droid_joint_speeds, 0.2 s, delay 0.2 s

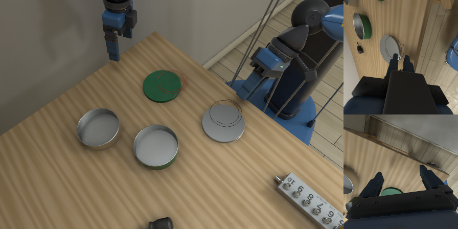R joints 2 11 95 0 -97 -136, 536 -235 70, 16 -1 -99, -72 -68 -11, 94. L joints -52 -28 118 -34 -69 -28, 334 83 43, 64 4 -77, -76 -4 -64, 17. Torso joints 723. Camera 676 315 605, -23 -44 -87, -85 53 -5

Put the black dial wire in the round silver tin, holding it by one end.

[0.00, 0.00, -0.01, 0.00, 0.00, 0.00, 0.00, 0.41, 0.20, -0.05, 0.53, -0.22, -0.58, 0.81, 0.000]
